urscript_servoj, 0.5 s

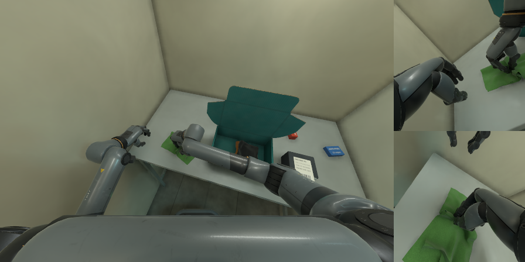R joints 31 18 -64 90 26 -51 17, 491 103 17, -1 0 -100, 59 81 -1, 0, tips 16 37 124, 24 50 125, 6 48 124, -13 42 57. L joints -23 25 -6 130 25 -46 -3, 475 261 120, 32 -10 -94, -90 27 -33, 29, tips 17 -24 123, 26 -70 125, 6 -70 125, -15 -70 121. Torso joints 754. Base. Head 0 54. Camera 122 0 679, 58 0 -81, 0 -100 0
servoj([0.5432, 0.3209, -1.1114, 1.5783, 0.4467, -0.8968, 0.2999]) # right
rq_move(255) # right
set_thumb([0.016, 0.037, 0.124]) # right
set_index([0.024, 0.050, 0.125]) # right
set_middle([0.006, 0.048, 0.124]) # right
set_ring([-0.013, 0.042, 0.057]) # right
servoj([-0.4001, 0.4314, -0.1041, 2.2632, 0.4445, -0.8023, -0.0589]) # left
rq_move(177) # left
set_thumb([0.017, -0.024, 0.123]) # left
set_index([0.026, -0.070, 0.125]) # left
set_middle([0.006, -0.070, 0.125]) # left
set_ring([-0.015, -0.070, 0.121]) # left
set_torso([0.754])
set_base([0.000, 0.000, 0.0000])
set_head([0.0013, 0.9487])

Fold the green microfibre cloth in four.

servoj([0.5545, 0.3382, -1.0929, 1.6410, 0.4618, -0.9537, 0.3094]) # right
set_thumb([0.018, 0.054, 0.118]) # right
set_index([0.023, 0.040, 0.120]) # right
set_middle([0.006, 0.042, 0.121]) # right
set_ring([-0.013, 0.043, 0.057]) # right
servoj([-0.3991, 0.4316, -0.1041, 2.2622, 0.4450, -0.8026, -0.0588]) # left
set_thumb([0.017, -0.024, 0.124]) # left
set_base([0.000, 0.000, -0.0004])
